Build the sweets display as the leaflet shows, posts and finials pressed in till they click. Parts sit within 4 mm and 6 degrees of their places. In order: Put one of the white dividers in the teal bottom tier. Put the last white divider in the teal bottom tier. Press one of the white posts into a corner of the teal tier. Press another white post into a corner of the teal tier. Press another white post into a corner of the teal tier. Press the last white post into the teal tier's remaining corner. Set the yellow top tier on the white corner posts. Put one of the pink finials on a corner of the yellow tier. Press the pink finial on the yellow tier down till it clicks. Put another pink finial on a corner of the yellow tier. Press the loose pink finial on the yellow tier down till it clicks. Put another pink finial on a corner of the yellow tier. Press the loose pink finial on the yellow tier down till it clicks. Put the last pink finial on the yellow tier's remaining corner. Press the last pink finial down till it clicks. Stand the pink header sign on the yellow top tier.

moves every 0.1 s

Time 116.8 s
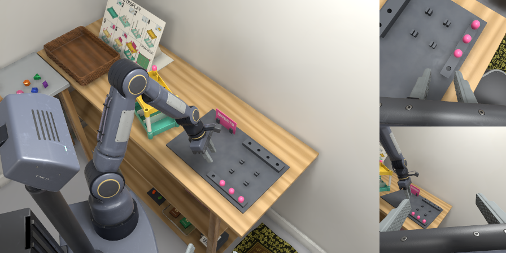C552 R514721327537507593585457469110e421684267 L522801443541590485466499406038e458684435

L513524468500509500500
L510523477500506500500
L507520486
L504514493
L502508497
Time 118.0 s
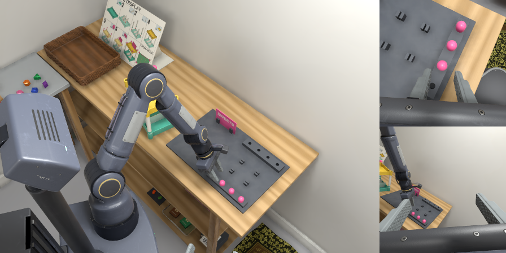C552 R514721327537507593585457469110e421684267 L528813432540590481458499409038e468692440

L510512495
L512518494
L510520495
L507519497
L504516498
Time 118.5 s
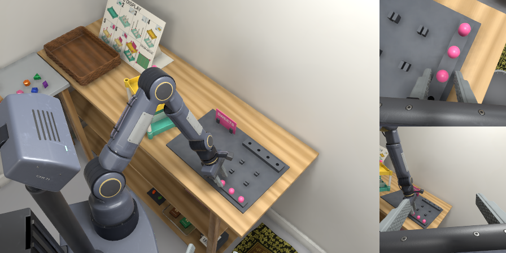C552 R514721327537507593585457469110e421684267 L533822430539590481458499409038e475699443

L501509499
hold
hold
L499499499500500499462
hold
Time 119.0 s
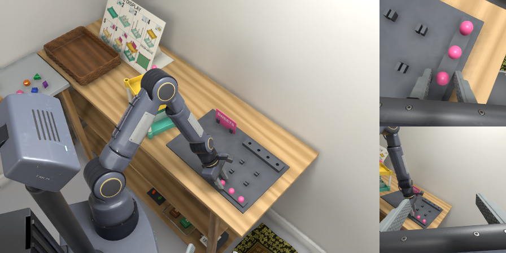C552 R514721327537507593585457469110e421684267 L533825429540590481458500409038e476702445

hold
hold
hold
hold
hold
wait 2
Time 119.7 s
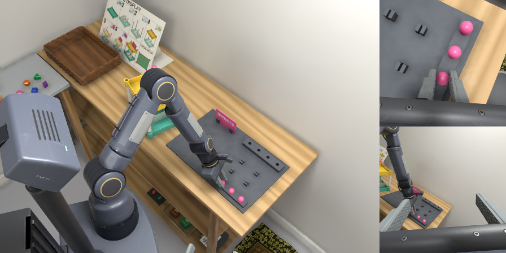C552 R514721327537507593585457469110e421684267 L533825429540590481458500409021e475702446

hold
L499497500
L499487500
L499475502
L496466509500501500500
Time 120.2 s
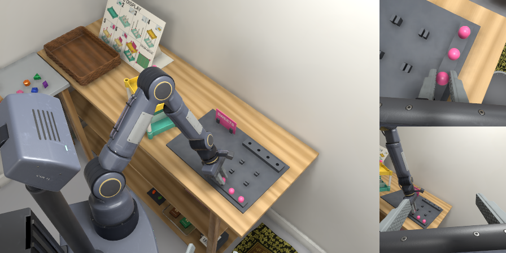C552 R514721327537507593585457469110e421684267 L533820430540590481458500409021e474698442

L492462519
L486463532e473477492
L481467542500501500500e471483499
L477471548e471488503
L475474548
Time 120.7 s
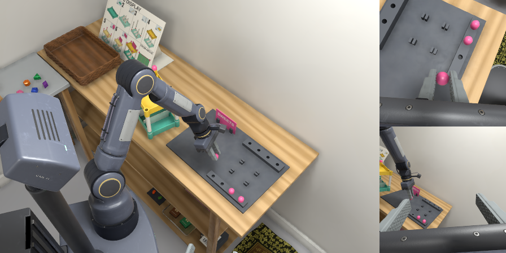C552 R514721327537507593585457469110e421684267 L525801449540589480456500410021e461687438

L473475546500499500500
L471476546500498501500
L469477545500497501500
L467478543500495500500
L465478542500493500500
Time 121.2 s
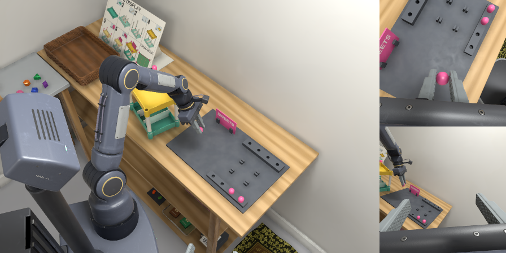C552 R514721327537507593585457469110e421684267 L511790470540590482461499408021e449683439

L464477540500492500500
L462478540501491500500
L460478539501490500500
L458479537500488500500
L457480535500486500500
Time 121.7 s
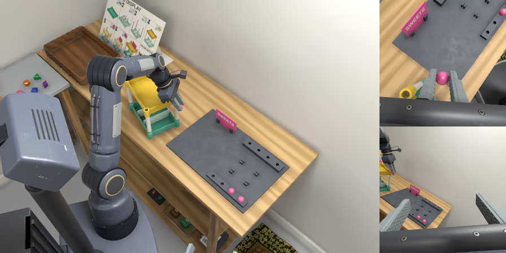C552 R514721327537507593585457469110e421684267 L489778492543590490479500402021e441681438

L455481534500484500500
L453483533500483500500
L452487531500482500500
L450490530500480501500
L451492527500480501500
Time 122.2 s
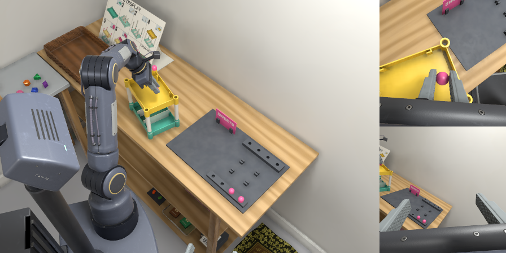C552 R514721327537507593585457469110e421684267 L464771509544590505512499401021e436681438

L453494524500480500500
L454496521500480500500
L454497519500479500500
L456497517501480500500
L456498517501479501500
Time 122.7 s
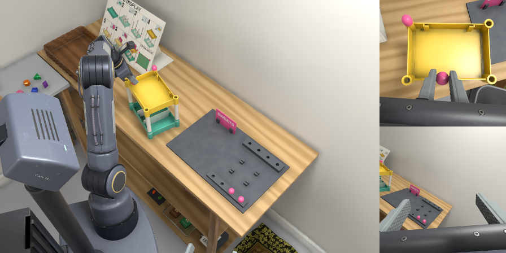C552 R514720327537507593585457469110e421684267 L441769520540590520546499411021e433682440

L460499516500480501500
L465501514500481500500
L471503512500484500500
L479505511500489500500
L488507510500493501500
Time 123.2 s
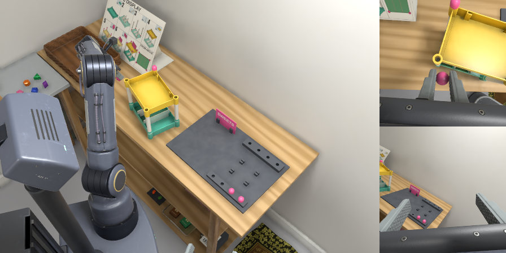C552 R514720327537507593585457469110e421684267 L425771527532590529569499427021e433684444

L495508510
L500507507
L502505504
L502503502
hold
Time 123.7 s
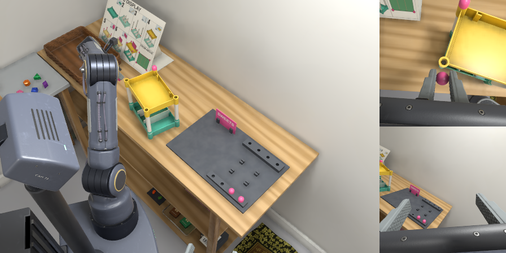C552 R514720327537507593585457469110e421684267 L425774530531590530570499429021e434687447

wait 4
L501498498
hold
hold
hold
L507503506
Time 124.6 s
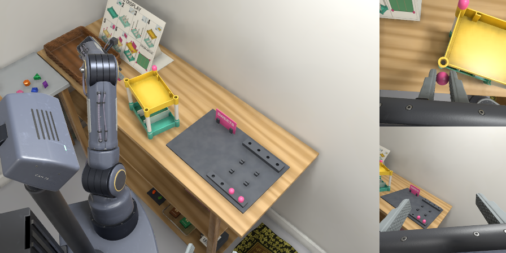C552 R514720327537507593585457469110e421684267 L425774530531590530570500429021e434687447

L514507512
L516511513
L512512509
L506512504501499499500
L502512501501499499510
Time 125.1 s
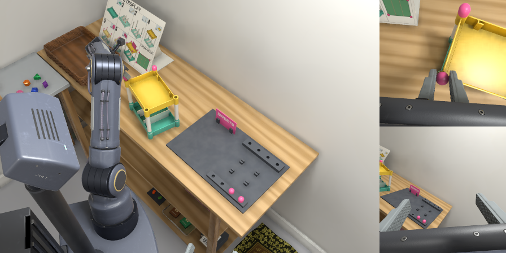C552 R514720327537507593585457469110e421684267 L431779535532590530570499429021e437691452

L499508499500500500509
hold
hold
L500498499
L501493499
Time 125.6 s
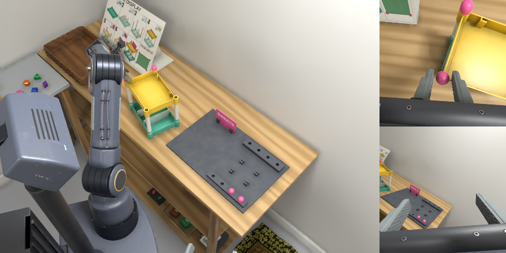C552 R514721327537507593585457469110e421684267 L431782535532590530570499429030e437692453

L501488500
L501486501
L501488501
L501492500
hold
